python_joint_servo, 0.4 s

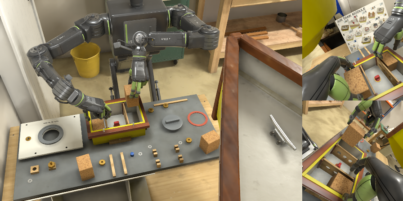R joints 82 58 -76 82 119 -82 -68, 484 -275 152, 0 0 -100, -2 100 0, 59, tips 15 10 125, 24 83 125, 6 83 125, -10 41 66, -21 39 59. L joints 100 9 -88 113 60 -86 112, 408 -108 209, 1 -27 -96, -100 -1 -1, 65, tips 15 -7 125, 24 -87 126, 7 -87 125, -10 -43 55, -22 -42 51. Torso joints 378. Base. Camera 1369 -256 1095, -69 17 -70, 23 97 1
right.servo_j([1.439, 1.009, -1.334, 1.439, 2.079, -1.430, -1.186])
right.gripper.move(0.059)
right.move_thumb(0.015, 0.010, 0.125)
right.move_index(0.024, 0.083, 0.125)
right.move_middle(0.006, 0.083, 0.125)
right.move_ring(-0.010, 0.041, 0.066)
right.move_little(-0.021, 0.039, 0.059)
left.servo_j([1.751, 0.157, -1.540, 1.976, 1.051, -1.504, 1.949])
left.gripper.move(0.065)
left.move_thumb(0.015, -0.007, 0.125)
left.move_index(0.024, -0.087, 0.126)
left.move_middle(0.007, -0.087, 0.125)
left.move_ring(-0.010, -0.043, 0.055)
left.move_little(-0.022, -0.042, 0.051)
torso.move(0.378)
base.move(0.000, 0.000, 0.000)

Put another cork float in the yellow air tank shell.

right.move_index(0.024, 0.084, 0.125)
left.servo_j([1.723, 0.173, -1.556, 1.993, 1.014, -1.484, 1.965])
left.gripper.move(0.050)
left.move_thumb(0.017, -0.027, 0.123)
left.move_index(0.023, -0.077, 0.125)
left.move_middle(0.006, -0.077, 0.124)
left.move_ring(-0.010, -0.044, 0.055)
